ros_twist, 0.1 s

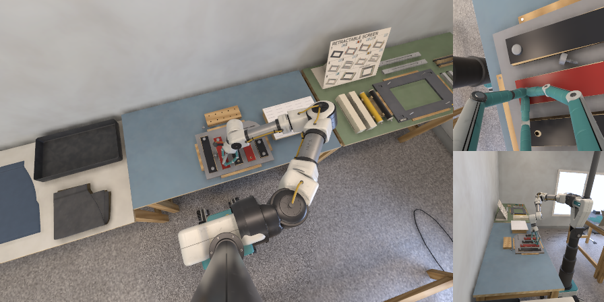R 361 -127 40, -21 22 -95, 67 -68 -30, 2, tips 0 -8 200, 6 -1 197, -8 -2 197. Base. Camera 24 -29 1140, 35 -10 -93, -30 -95 -1

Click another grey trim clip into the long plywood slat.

twist: {linear: {x: 0.001, y: -0.002, z: 0.060}, angular: {x: 0.00, y: 0.00, z: 0.00}}
gripper: {position: 0.000}
thumb: {thumb_x: 0.000, thumb_y: -0.022, thumb_z: -0.004}
index: {index_x: 0.020, index_y: 0.018, index_z: -0.003}
middle: {middle_x: -0.020, middle_y: 0.008, middle_z: -0.003}
cmd_vel: {linear: {x: 0.000, y: 0.000}, angular: {z: 0.00}}
